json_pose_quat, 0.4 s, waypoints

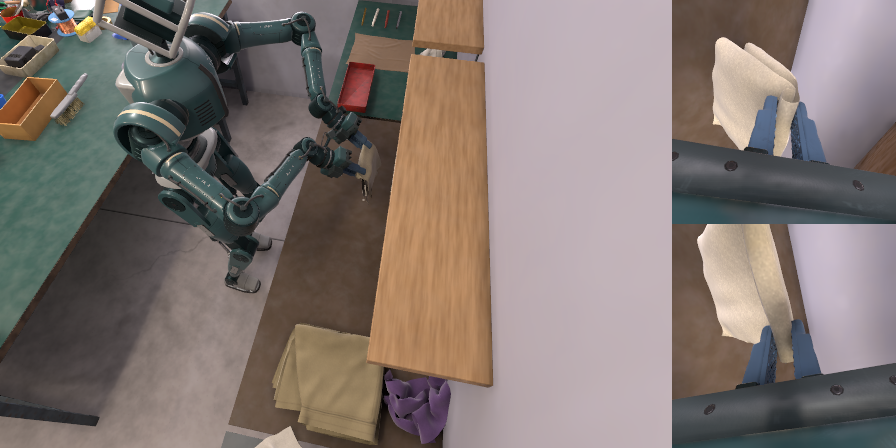R 592 -36 979, 80 18 -56, 58 -3 81, 16. L 597 84 979, 80 -17 -58, 58 -3 81, 15. Base. Camera 650 -826 1929, -9 52 -85, 98 17 0
{"right": {"position": [0.592, -0.036, 0.979], "rotation": [0.261, 0.605, 0.645, 0.387], "gripper": 0.016}, "left": {"position": [0.597, 0.084, 0.979], "rotation": [0.370, 0.665, 0.588, 0.274], "gripper": 0.015}, "base": [0.000, 0.000, 0.000]}

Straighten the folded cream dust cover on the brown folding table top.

{"right": {"position": [0.492, -0.062, 0.984], "rotation": [0.235, 0.775, 0.523, 0.264], "gripper": 0.013}, "left": {"position": [0.544, 0.046, 0.985], "rotation": [0.318, 0.812, 0.473, 0.126], "gripper": 0.012}}
